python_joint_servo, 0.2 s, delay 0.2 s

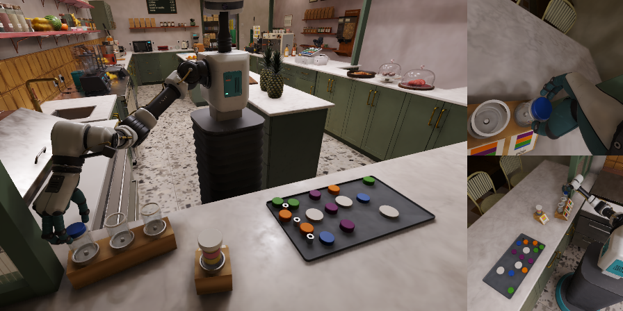R joints 31 53 78 35 -78 20, 498 -624 160, 0 0 -100, 85 -53 0, 51, tips 16 14 124, 25 79 126, 6 80 125, -10 42 57, -22 41 52. Torso joints 429. Base. Camera 1037 -435 580, -80 35 -48, 41 91 -2
arm.servo_j([0.536, 0.923, 1.365, 0.607, -1.362, 0.352])
arm.gripper.move(0.051)
arm.move_thumb(0.016, 0.014, 0.124)
arm.move_index(0.025, 0.079, 0.126)
arm.move_middle(0.006, 0.080, 0.125)
arm.move_ring(-0.010, 0.042, 0.057)
arm.move_little(-0.022, 0.041, 0.052)
torso.move(0.429)
base.move(0.000, 0.000, 0.000)

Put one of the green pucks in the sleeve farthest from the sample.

arm.servo_j([0.555, 0.928, 1.371, 0.609, -1.385, 0.349])
arm.gripper.move(0.054)
arm.move_thumb(0.015, 0.011, 0.124)
arm.move_index(0.024, 0.082, 0.126)
arm.move_middle(0.006, 0.082, 0.125)
arm.move_ring(-0.010, 0.040, 0.062)
arm.move_little(-0.021, 0.040, 0.058)
